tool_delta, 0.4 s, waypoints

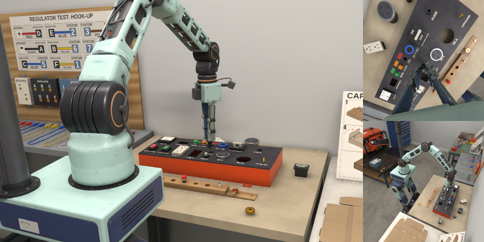R 70 428 1271, 0 100 -1, 33 -1 -94, 20. Base. Camera 560, -2 28 96, 100 6 0

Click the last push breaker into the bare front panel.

R504498509500501501489 B500500500
